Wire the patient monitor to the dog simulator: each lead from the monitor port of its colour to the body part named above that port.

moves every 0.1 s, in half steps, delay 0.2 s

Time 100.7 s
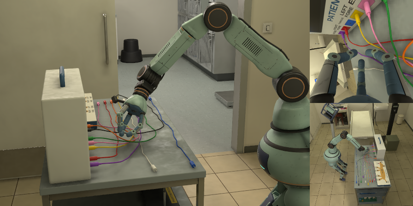C518 R472632583465565433549574546023t500480647i517510647m483510647e558534616

R543500463506464506500
R546500460506464506500
R544502462506464506500
R546504460507464508500
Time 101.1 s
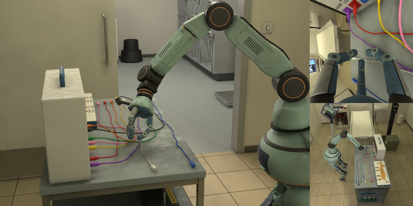C518 R483632573482567428528573562023t500480647i517510647m483510647e559532613

R543510458505464509500
R536522463504466507500
R529536467506468506500
R515540476505480503500
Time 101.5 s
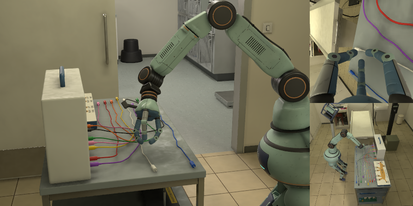C518 R492634565495570429508572569023t500480647i517510647m483510647e558533609

R506538485503490501500
R503522495
hold
R500500500
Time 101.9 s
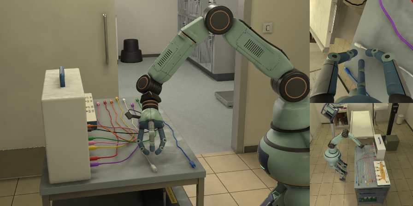C518 R495642561503572431496569572023t500480647i517510647m483510647e555537607

hold
hold
hold
R499504490500494500500
R498510480500490500500
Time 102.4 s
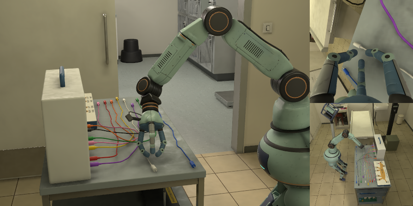C518 R495643561503572431497569572023t500480647i517510647m483510647e555537607

R496514470500486500500
R497516465500484500500
R499518471500488500500
R499520479500492500500
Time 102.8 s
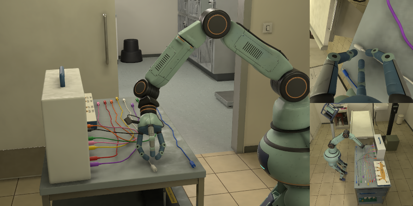C518 R495645555510572431489569571023t500480647i517510647m483510647e552541604

R499520485
R499516492
R501510497
hold
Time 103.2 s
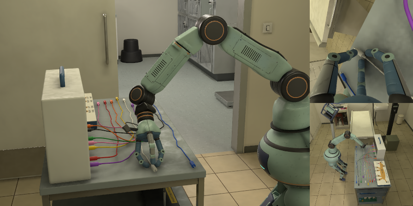C518 R495649552513572432487569571021t500480647i516508646m484508646e549544602

Ri501504502m499504501
hold
Ri489496500m510496500
Ri483494495m517493495
Ri481495493
R500504500i478494487m512496494
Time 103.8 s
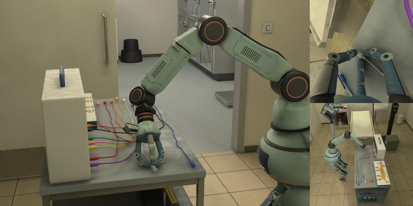C518 R495649552513572432487569571015t500480647i512505646m487505646e549545602

Ri477495485
hold
Ri481497488m514499494
hold
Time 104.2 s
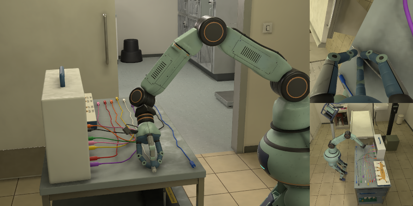C518 R495650552513572432487569571008t500481647i505501644m489501646e549545602

hold
hold
hold
R501484502500502500500
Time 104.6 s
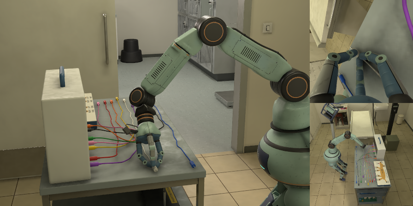C518 R495650552513572432487569571007t500481647i503500642m487501646e549545602

R499466504499508498500
R498456507499516496500
R498456507499522496500
R499472504499516496500
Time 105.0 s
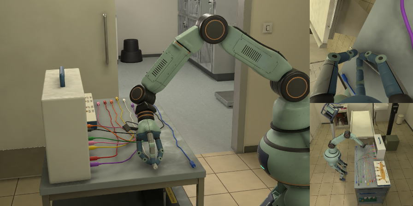C518 R495645552510572431491570571007t500481647i503500642m487501646e552540603

R501490502499506498500
hold
hold
R501482502500506500500
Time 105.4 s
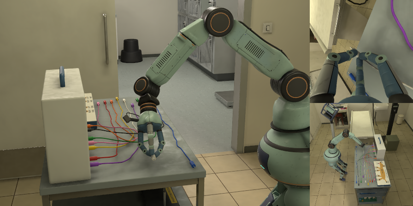C518 R495640553505571430499570571007t500481647i503500642m487501646e555537603

R499460504499514498500
R496438512501524496500
R489428523500532494500
R476430537498536492500
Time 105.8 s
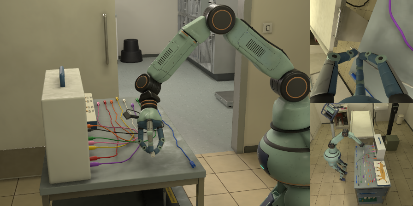C518 R494632554499571430507570571007t500481647i503500642m487501646e560531604

R464442552498536492500
R458460558499534492500
R455468563500536494500
R455478563500538494500
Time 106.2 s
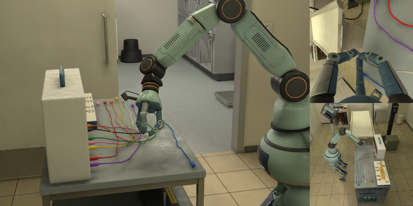C518 R488620563486571431527570566007t500481647i503500642m487501647e567525609

R454484564498538494500
R454492564498536494500
R454498564499536492500
R454504564499536492500
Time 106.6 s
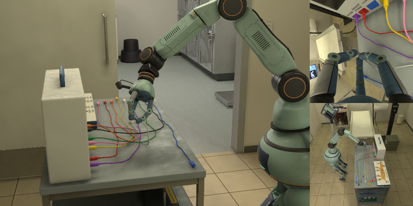C518 R478616577471571436547569555007t500481647i503500642m487501647e568524613

R454512564500538494500
R455524561500538494500
R458534558500536494500
R459544555500536494500
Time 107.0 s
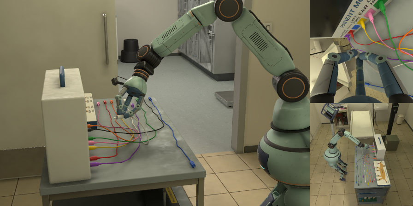C518 R466618593457573446566566536007t500481647i503500642m487501647e565526616

R462552550500538494500
R465562547500538494500
R464564543500536494500
R460556532501532496500
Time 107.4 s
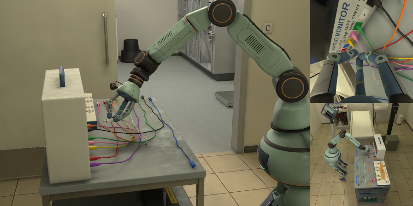C518 R458628604449575458576562518007t500481647i503500642m487501647e559533618

R456546519501528496500
R458534506501518497500
R465522497502508499500
R480510496500504500500
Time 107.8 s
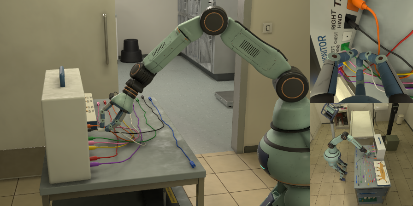C518 R449640610444577469581559500007t500481647i503501642m487501647e552541618

hold
hold
hold
hold
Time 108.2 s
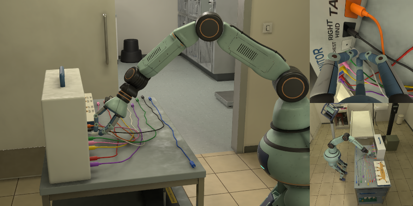C518 R445642610443577471581559498007t500481647i503501642m487501647e551543618

hold
R491496497503494497500
R482496495504492494500
R482498497
R487500498502498499500
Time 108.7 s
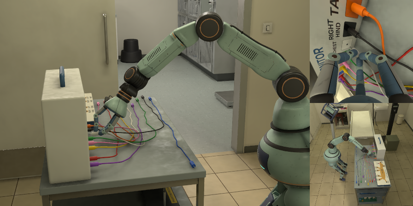C518 R443641609446579471582557502007t500481647i503501642m487501647e549545618

R489498497
R488498496
R491498497499502509500
R493500498498502520500
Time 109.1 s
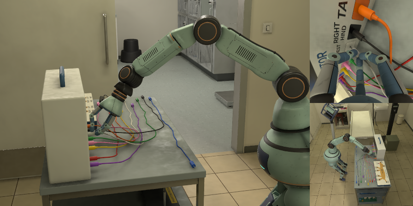C518 R441641609446579471582557503008t500481647i503501642m487502647e548547618

R493502498497502524500
R491502499497502524500i485494489m517496492
R489502499
R485498499
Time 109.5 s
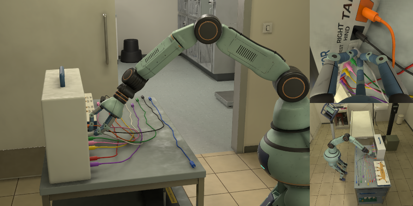C518 R440641609436571470574567501009t500481647i502503643m487503647e549545618

R480496496501500502500
R479498494
R481498494
R484498495
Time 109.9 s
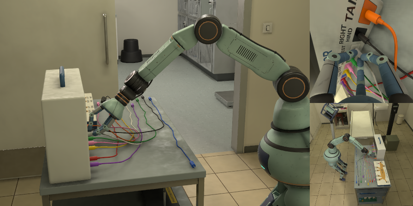C518 R439640609433569470572570501011t500481647i502506643m486506648e549546618

R489496497
R491498497
R499502498
R508506499
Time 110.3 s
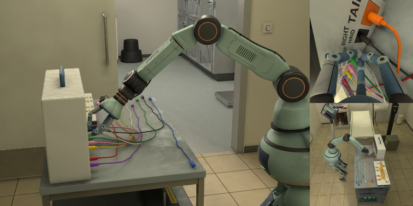C518 R438640609434569470572570501012t500481647i502507643m487507648e548546618

R506504500
hold
hold
hold
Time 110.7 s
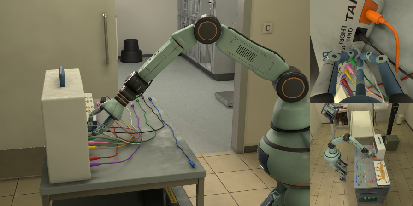C518 R439641609433568470571570501008t500481647i503502642m487502647e549545618

hold
R517488507500498500500i517509505m494508500
R537476511501494502500i519511505m493509499
R562466509501482504500i522512505m491511500
R578466500503472503500i508504502m496505501
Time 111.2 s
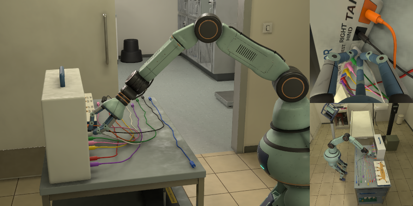C518 R444637610433567468570571504020t500481647i515509646m484508646e551542618

R583474483503466503500i499499500m500501501
R584486466503462503500
R584494460505462503500
R581496457505462503500m501499500
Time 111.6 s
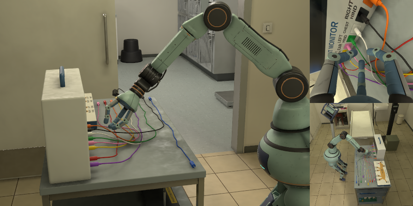C518 R460633606440567456565573521025t500480647i519511647m482511647e560532620

R579496457503462503500
R579498457503460503500
R577500458505460503500
R577502458505462503500
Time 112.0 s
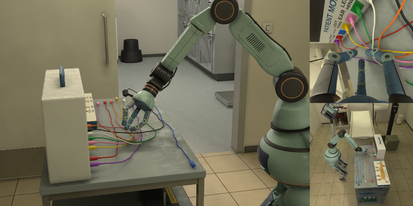C518 R478632596452567444555574540024t500480647i517510647m483510647e566527619

R577500458503462503500
R577500458503460503500
R575500459503462503500
R575502459505462503500
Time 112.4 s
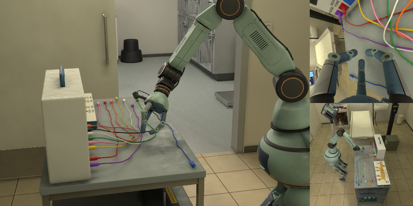C518 R495632587467568434539573556023t500480647i517510647m483510647e570523617

R577502458505462503500
R578502455503462501500
R580502455503462501500
R578506455505464503500
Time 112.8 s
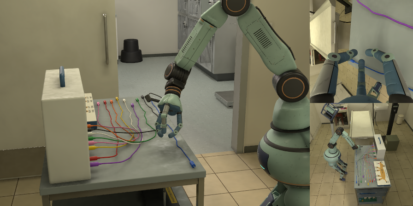C518 R514632576487570430517572568023t500480647i517510647m483510647e574520614

R567522459503466503500
R553538464503470503500
R527544474503480501500
R510540486
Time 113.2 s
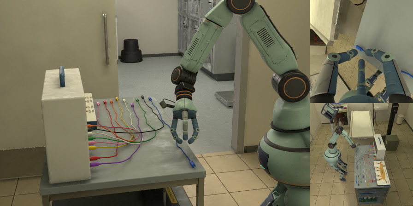C518 R528638568501572430499570572023t500480647i517510647m483510647e574519610

R503524495500496500500
hold
hold
hold
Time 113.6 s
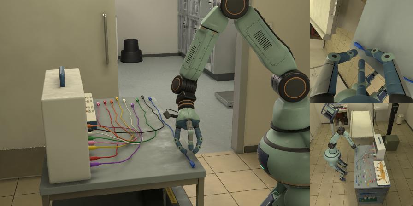C518 R529643566503572431496569572023t500480647i517510647m483510647e570522609

hold
R499508484
R500518468
R501522464
R500524468
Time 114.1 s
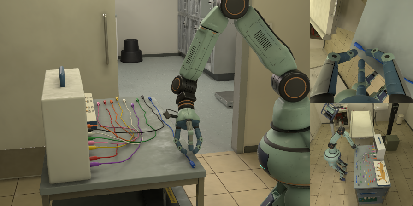C518 R529644563503572431496569572023t500480647i517510647m483510647e568524608

R501524479
R501520489
R501512496
hold
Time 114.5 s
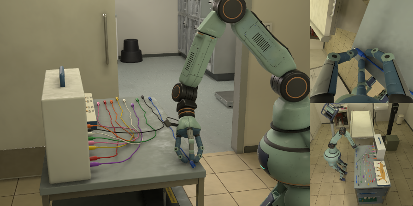C518 R529649558503572431496570572022t500480647i517508646m484508646e565526605

Ri501504501m499504501
Ri501506502m498505502
Ri489497500m510497500
Ri483495495m517494495
hold
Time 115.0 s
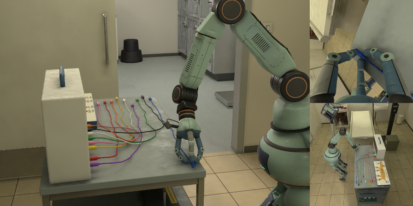C518 R529649558503572431496570572018t500480647i515506646m485506646e565527605

Ri491499497m509498497
Ri492501498m508500497
Ri492502498
hold
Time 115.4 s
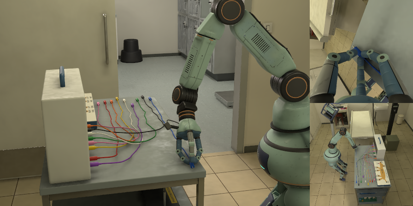C518 R529650558503572431496570572009t500481647i509502646m491502646e564527605

hold
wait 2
R501484502499502498500
R499468504499506496500
R500458506496516495500
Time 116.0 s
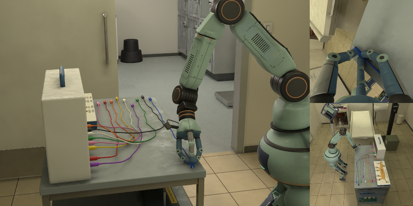C518 R529649558503572430497570572010t500481647i509504646m491503646e565526605

R500458506496522493500
R499472504497514497500
R501490502
R500500500
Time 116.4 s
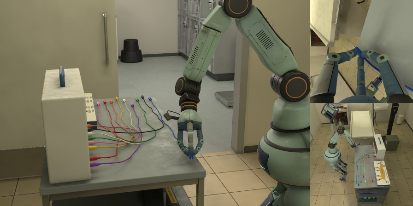C518 R529640559497570429508571570010t500481647i509504646m491503646e572521607

R500500500499500498500
R500500500
hold
R498500501500502500500
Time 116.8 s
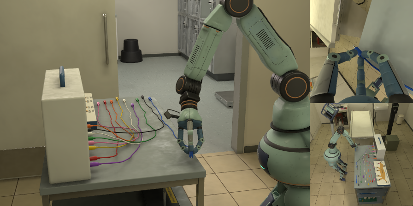C518 R529640559498570428508572569010t500481647i509504646m491503646e572521607

R485498501499508498500
R470496504497514497500
R452492507496522493500
R439492507493530492500
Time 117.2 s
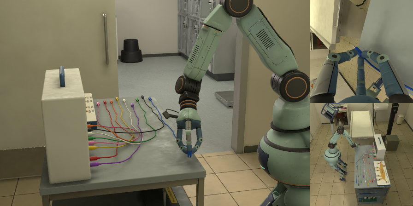C518 R525640559494569428513572568010t500481647i509504646m491503646e571521607

R435492507492534490500
R435492507492534490500
R435494509492534490500
R435496509492536490500
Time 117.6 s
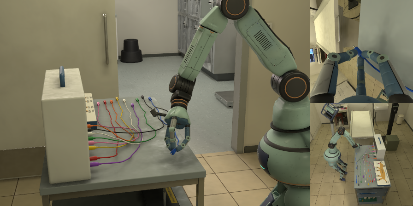C518 R511638561483566427534574558010t500481647i509504646m491503646e568523608

R437496508492536490500
R437498506492536490500
R439500505492534490500
R437500506492536490500
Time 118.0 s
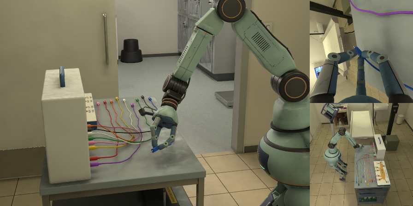C518 R497637563469564430554573542010t500481647i509504646m491503646e565526608

R437500508492536490500
R437502508492536490500
R437502506494536489500
R436502504494536489500
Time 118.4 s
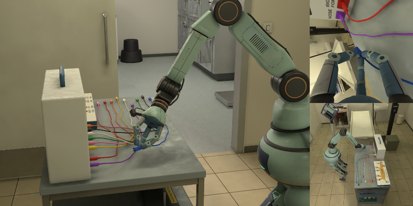C518 R482637565456563436568570521010t500481647i509504646m491503646e562529607

R434502505493536492500
R432504505493534492500
R433508501492532490500
R438512497493530492500
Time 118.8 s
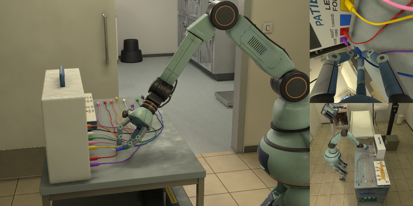C518 R468638566445563445576564499010t500481647i509504646m491504646e558533605

R448514496496522495500
R462512494499510498500
R480506496500504500500
R493502498
